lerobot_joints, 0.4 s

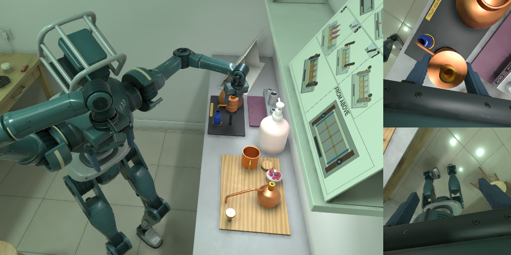R joints 152 33 -109 101 -38 99 -117, 329 -128 488, 0 0 -100, 0 -100 0, 110. L joints 104 107 -103 95 -104 102 -46, 224 638 180, -23 13 -96, 54 84 -1, 59. Torso joints 424. Base. Camera 871 -408 1117, -49 55 -68, 75 66 -1
{"right_j1.pos": 151.8, "right_j2.pos": 33.4, "right_j3.pos": -109.4, "right_j4.pos": 101.0, "right_j5.pos": -37.9, "right_j6.pos": 98.9, "right_j7.pos": -117.3, "right_grip.pos": 100, "left_j1.pos": 104.1, "left_j2.pos": 107.1, "left_j3.pos": -103.0, "left_j4.pos": 95.2, "left_j5.pos": -104.5, "left_j6.pos": 102.0, "left_j7.pos": -45.5, "left_grip.pos": 54, "t1.pos": 424.3, "forward.pos": 0.0, "left.pos": 0.0, "turn_left.pos": 0.0}

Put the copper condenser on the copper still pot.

{"right_j1.pos": 151.8, "right_j2.pos": 33.5, "right_j3.pos": -109.4, "right_j4.pos": 101.1, "right_j5.pos": -37.9, "right_j6.pos": 98.9, "right_j7.pos": -117.3, "right_grip.pos": 100, "left_j1.pos": 103.3, "left_j2.pos": 107.1, "left_j3.pos": -104.2, "left_j4.pos": 95.2, "left_j5.pos": -104.3, "left_j6.pos": 100.1, "left_j7.pos": -45.0, "left_grip.pos": 45, "t1.pos": 424.4, "forward.pos": -0.2, "left.pos": 0.1, "turn_left.pos": 0.0}
